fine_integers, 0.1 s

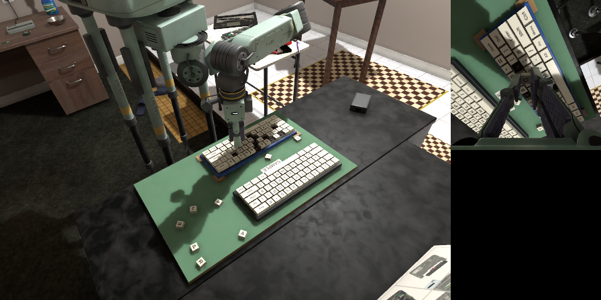R 541 -159 82, 0 0 -100, -65 76 0, 16. Base. Camera 950 -620 635, -51 51 -69, 77 63 -10
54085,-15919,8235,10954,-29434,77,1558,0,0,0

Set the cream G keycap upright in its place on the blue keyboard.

54715,-11176,8065,16142,-26982,8,1003,18,-1,-1
